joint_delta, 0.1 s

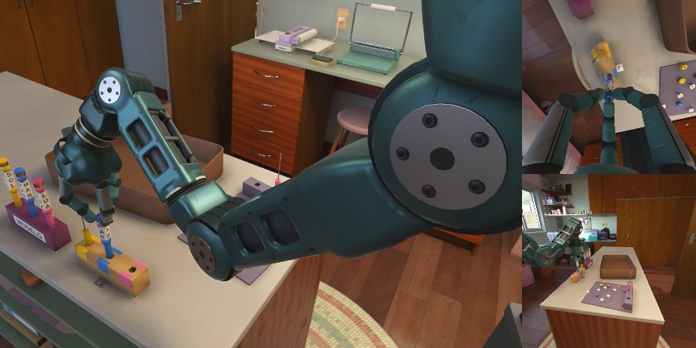R joints 28 36 91 32 -99 139, 551 -185 156, 2 0 -100, -90 -44 -2, 13, tips 0 -15 153, 14 8 153, -12 7 153. Torso joints 673. Base. Camera 158 244 614, 20 -80 -56, -96 -28 6

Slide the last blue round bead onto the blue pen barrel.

R500500498500501499502t500498500i501501500m499501500 B500500500
